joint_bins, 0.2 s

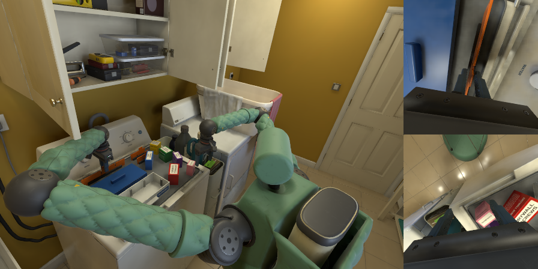R joints 105 38 -82 134 -70 94 -82, 485 -43 118, 0 0 -100, 0 100 0, 84. L joints -50 128 46 100 111 -76 -38, 786 393 52, 0 0 -100, 96 28 0, 19. Torso joints 545. Base. Camera -169 602 785, 64 -60 -48, -64 -77 10

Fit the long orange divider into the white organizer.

128 128 128 128 128 128 128 195 128 128 128 128 128 128 128 0 128 128 128 128
